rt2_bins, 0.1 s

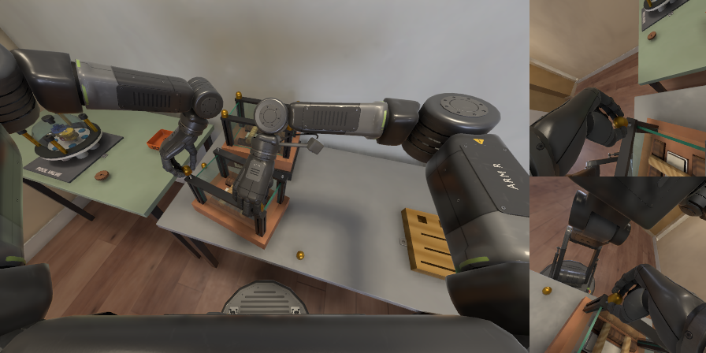R 303 14 236, 0 0 -100, -91 42 0, 17, tips 16 29 124, 21 61 125, 3 62 126, -12 56 122, -28 58 109. L 431 237 240, -15 -4 -99, 25 -97 0, 18, tips 15 -29 124, 21 -61 126, 4 -62 125, -12 -55 122, -28 -57 109. Base. Head 0 51. Camera 71 2 655, 62 0 -79, 0 -100 0

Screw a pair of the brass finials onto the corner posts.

0 128 128 128 128 128 128 249 128 128 128 128 128 128 128 128 128 128 128 128 128 128 128 128 128 128 128 128 128 248 128 128 128 128 128 128 128 128 128 128 128 128 128 128 128 128 128 128 128 128
